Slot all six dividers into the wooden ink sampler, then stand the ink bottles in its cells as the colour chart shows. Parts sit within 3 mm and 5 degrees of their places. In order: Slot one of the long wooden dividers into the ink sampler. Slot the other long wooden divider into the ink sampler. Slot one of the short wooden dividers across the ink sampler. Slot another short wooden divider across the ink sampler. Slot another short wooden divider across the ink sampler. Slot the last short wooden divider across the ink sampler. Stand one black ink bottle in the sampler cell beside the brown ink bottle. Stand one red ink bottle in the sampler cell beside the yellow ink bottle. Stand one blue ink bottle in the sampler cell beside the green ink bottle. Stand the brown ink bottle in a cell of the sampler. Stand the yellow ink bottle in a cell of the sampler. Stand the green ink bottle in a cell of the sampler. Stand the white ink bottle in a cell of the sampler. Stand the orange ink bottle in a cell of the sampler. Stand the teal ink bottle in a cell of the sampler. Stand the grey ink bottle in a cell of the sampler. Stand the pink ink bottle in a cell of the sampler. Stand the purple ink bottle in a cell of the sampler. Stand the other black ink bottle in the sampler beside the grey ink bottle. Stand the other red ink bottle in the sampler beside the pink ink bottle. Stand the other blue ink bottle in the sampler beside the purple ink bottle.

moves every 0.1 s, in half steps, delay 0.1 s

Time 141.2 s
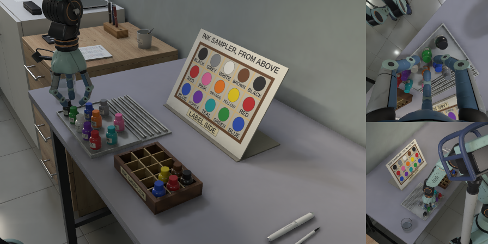C530 R426622492500600499565501576034t500475646i522512646m478513646e406482460

R502500499502500499500
hold
hold
hold
R499512498t500504500i496498500m504497500
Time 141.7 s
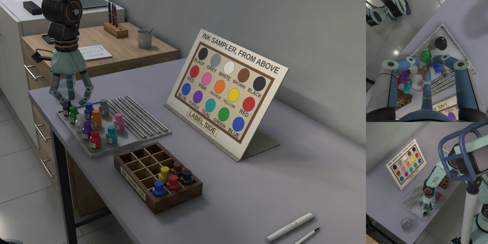C530 R426622492500600500565500576034t500475646i522512646m478513646e406482460

R501524497
R501528497m504497500
R502526499t500504500i496498500m504498500
R500518500i496498500m504498500
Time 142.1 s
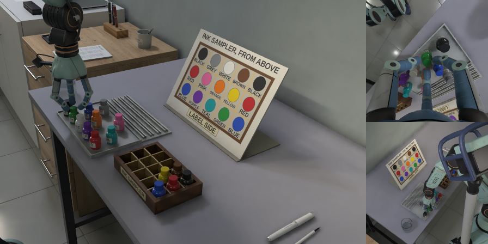C530 R427627492500600500565500576027t500478646i518511646m482510647e408485462

R500510500t500504500i496498500m504498500
R500504500t500504500i496498500m504497500
Rt500504501i496498500m504497500
R500500500t500501500i497498499m503498499
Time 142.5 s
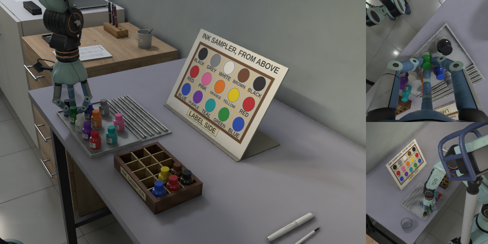C530 R427629492500600500565500576018t500482646i515509647m486508647e409487463

R500498500t500506497i491495495m509495495
R500490500t500510494i485491491m515492491
R500478500t500512493i484491490m516491490
R500456500i485491491
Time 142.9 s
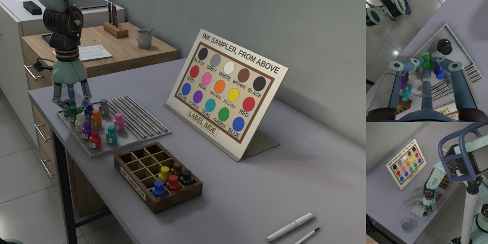C530 R427628492500600500565500576015t500483646i513508646m487507646e409486463

R504438494
R518436479t500511495
R533446458m514492491
R552466438
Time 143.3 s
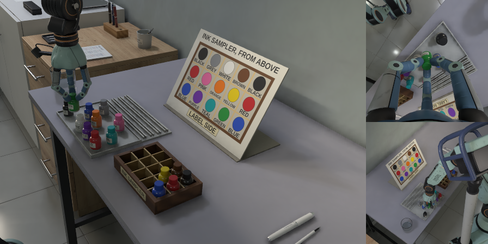C530 R428617490500600500565499576015t500484646i513508646m488507646e404478455

R564486425
R572498418
R571500414
R569500415
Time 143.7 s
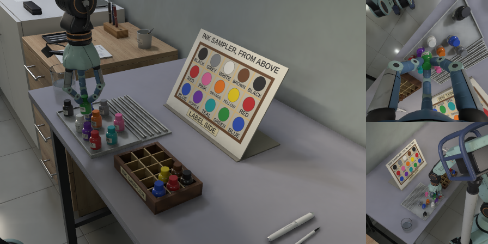C530 R441612474500600501565499576015t500483646i513508646m488507646e406476445

R569500417
R569500417
R569500417497500499500
R567500417
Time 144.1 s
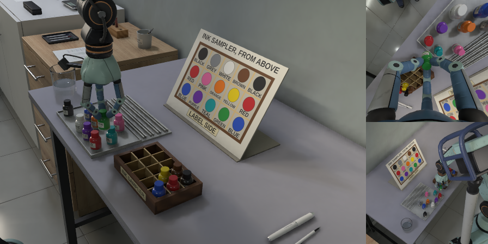C530 R457612456500600501565499576015t500483646i513508646m488507646e413477436

R569500417
R569502417
R569500417
R564500421
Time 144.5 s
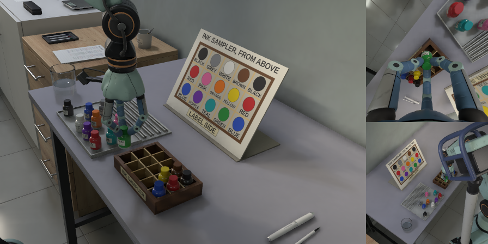C530 R472612437500600501565500576015t500483646i513508646m488507646e419482428

R562502426
R546508445
R528510466
R513508484
